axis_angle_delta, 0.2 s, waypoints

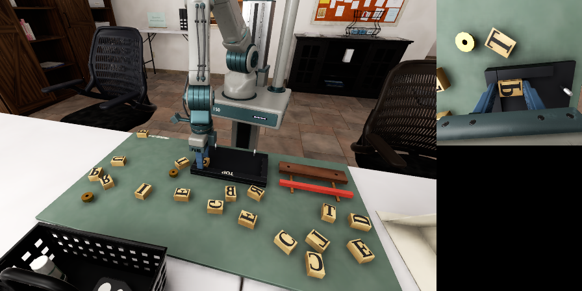R 465 11 49, -1 0 -100, -99 -16 1, 48. Base. Camera 927 264 476, -75 -32 -57, -40 92 1

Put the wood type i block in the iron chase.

position: -0.1 -0.1 1.0; rotation: 0.17 -0.54 -0.82 0.7
base: 0.0 0.0 0.1
